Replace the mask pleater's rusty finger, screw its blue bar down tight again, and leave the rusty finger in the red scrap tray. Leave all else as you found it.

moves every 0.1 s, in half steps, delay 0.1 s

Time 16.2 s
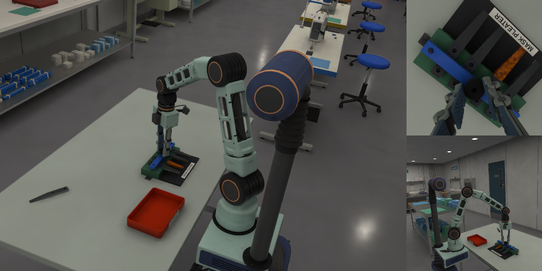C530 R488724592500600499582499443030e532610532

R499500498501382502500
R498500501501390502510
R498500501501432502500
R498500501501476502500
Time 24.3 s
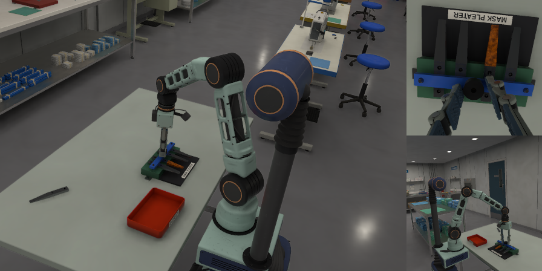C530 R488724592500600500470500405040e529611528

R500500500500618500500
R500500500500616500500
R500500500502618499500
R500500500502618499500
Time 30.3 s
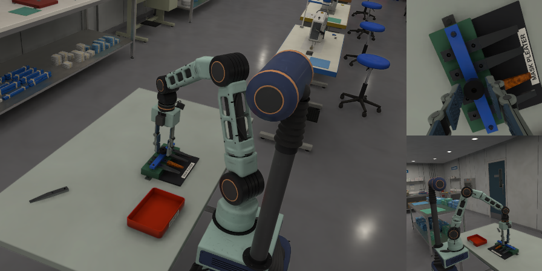C530 R488724592500600500571500430041e533610531

R499500498500616500500
R498500501500616500500
R500500500500618500500e483502488
R500500500500616500500
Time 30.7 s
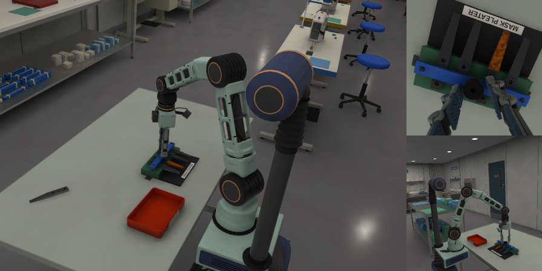C530 R488724592500600500490500401041e530611529

R500500500502614499500
R500500500502618499500
R499502498500618500500
R500502500501618502500
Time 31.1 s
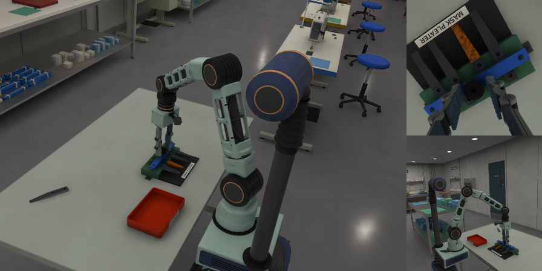C530 R487724592500600500417500445041e527611527

R501500502501616502500
R502500499500618500500
R500500500500618500500
R499500498502616499500
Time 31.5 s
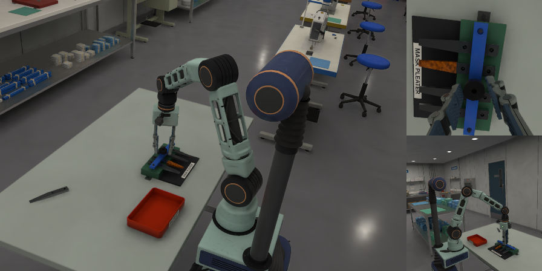C530 R488724592500600500402500519041e524611525

R500500500502618499500
R500500500501618502500
R500500500501616502500
R500500500500616500500
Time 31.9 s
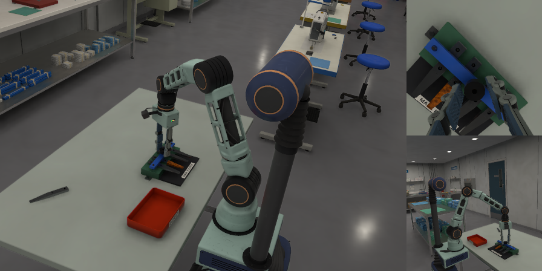C530 R488724592500600500463500593041e520612522

R500500500502616499500
R500500500502618499500e468510479
R500500500500618500500
R500500500500616500500
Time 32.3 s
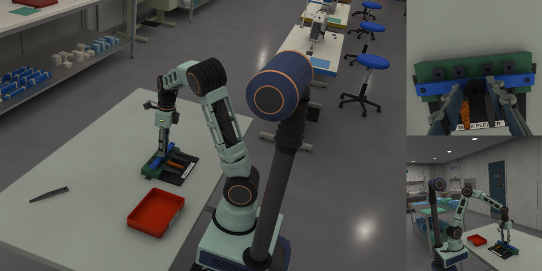C530 R488724592500600500539500592041e514615519

R500500500502610499460
R500500500502572499500
R500502500500530500500
R500502500500508500500
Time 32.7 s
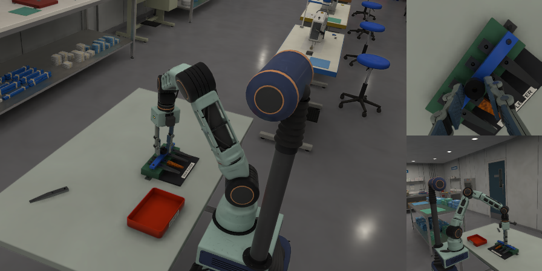C530 R488724593500600500588500548032e509617516

hold
hold
hold
hold
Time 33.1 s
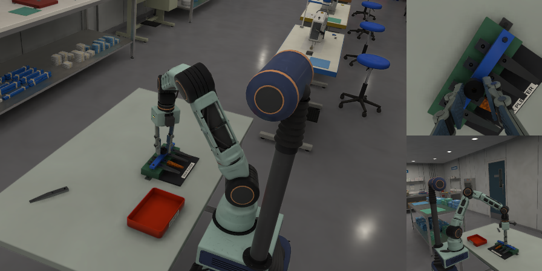C530 R488724593500600500588500547031e509617516

R500502500500450500500
R500500500498400501500
R500500500498384501500
R499500498498382501500
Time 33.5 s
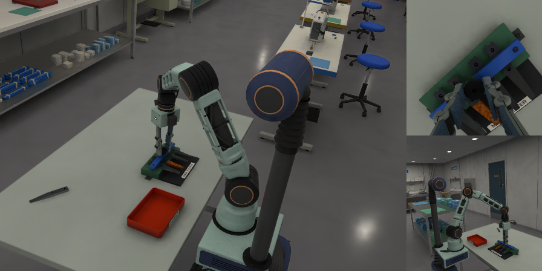C530 R488724593500600500556500583031e514614519

R499500498497384499500
R499500498497384499500
R499500498497384499500
R499500498497382499500
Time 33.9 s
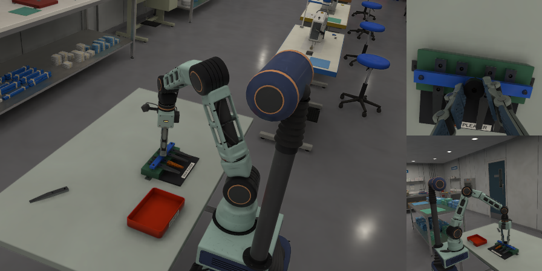C530 R488724593499600501460499592031e521612522

R499500498497382497500
R499500498498380496500
R499500498498384496500
R499500498498382496500
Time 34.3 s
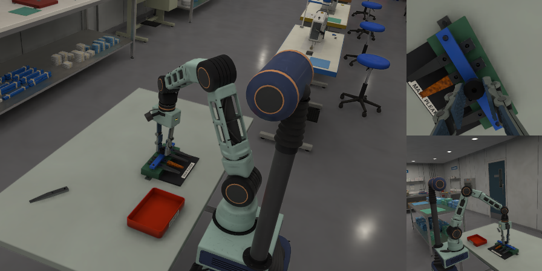C530 R488724593499600501407499537031e525611525

R499500498498382496500
R499500498500382496500
R499500498500380496500
R499500498500382496500
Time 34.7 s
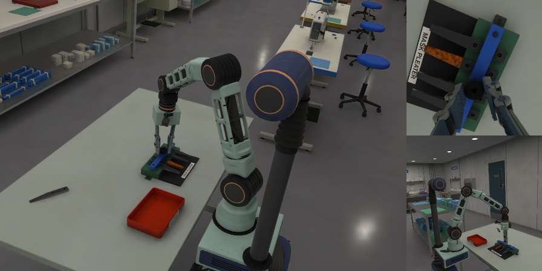C530 R488724593498600500419498441031e528611527

R501500497500382496500
R501500497503382497500
R501500497503382497500
R501500497503384497500
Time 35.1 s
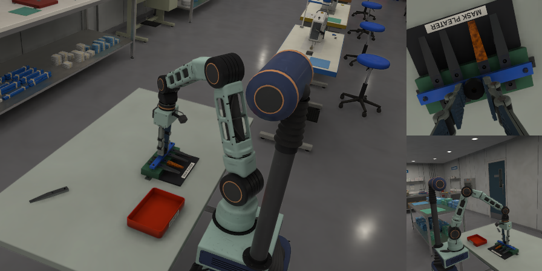C530 R488724593499600499495499400031e530610530

R501498497504380498500
R501498497502384499500
R499498498502384499500
R500496500503382501500
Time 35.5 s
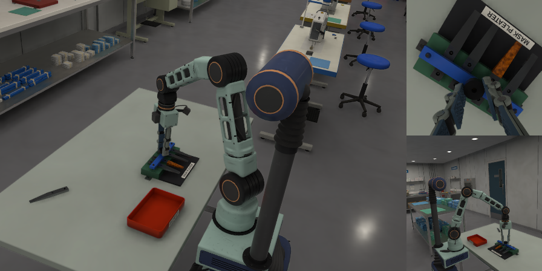C530 R488723592500600499567499426031e532610531

R500496500503382501500
R500494500501390502500
R500494500501430502500
R500494500501476502500
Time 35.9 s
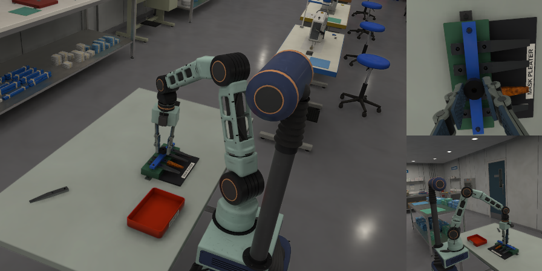C530 R488723592500600500600500503031e534610532

hold
hold
R500498500
R500500500501500502510
hold
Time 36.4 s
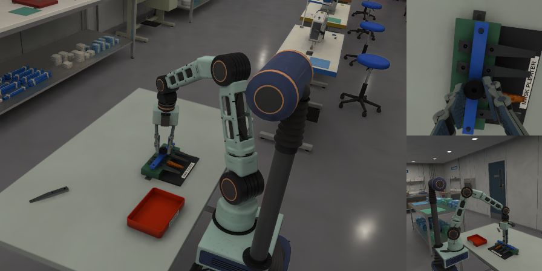C530 R488723592500600500600500504032e534610533

hold
hold
hold
R497498499
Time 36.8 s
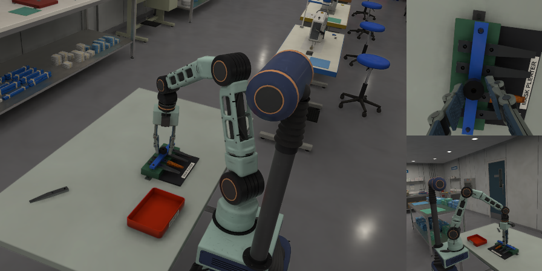C530 R488724592500600500600500504040e535610532

hold
R497498499500500500500
hold
R503502501500508500500
